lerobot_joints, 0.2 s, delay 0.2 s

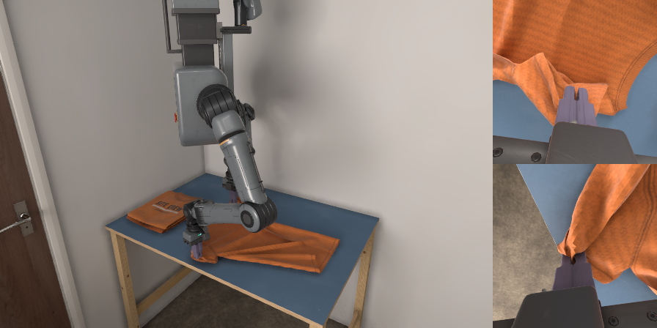R joints 19 28 -128 109 2 -75 -4, -59 -95 47, 0 0 -100, 83 57 0, 4. L joints 54 38 -119 127 -61 -53 41, 143 167 134, 0 0 -100, -76 65 0, 3. Torso joints 635. Base. Camera -95 -1247 892, 20 91 -37, 98 -22 -1
{"right_j1.pos": 19.2, "right_j2.pos": 28.0, "right_j3.pos": -127.7, "right_j4.pos": 108.9, "right_j5.pos": 2.3, "right_j6.pos": -75.1, "right_j7.pos": -4.0, "right_grip.pos": 4, "left_j1.pos": 53.6, "left_j2.pos": 38.3, "left_j3.pos": -118.9, "left_j4.pos": 126.7, "left_j5.pos": -61.0, "left_j6.pos": -52.9, "left_j7.pos": 41.4, "left_grip.pos": 4, "t1.pos": 634.8, "forward.pos": 0.0, "left.pos": 0.0, "turn_left.pos": 0.0}

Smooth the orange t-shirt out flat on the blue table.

{"right_j1.pos": 19.1, "right_j2.pos": 28.1, "right_j3.pos": -127.6, "right_j4.pos": 108.9, "right_j5.pos": 2.3, "right_j6.pos": -75.2, "right_j7.pos": -4.0, "right_grip.pos": 3, "left_j1.pos": 60.1, "left_j2.pos": 46.8, "left_j3.pos": -116.7, "left_j4.pos": 130.6, "left_j5.pos": -62.5, "left_j6.pos": -46.4, "left_j7.pos": 36.7, "left_grip.pos": 3, "t1.pos": 634.8, "forward.pos": 0.1, "left.pos": 0.0, "turn_left.pos": 0.0}
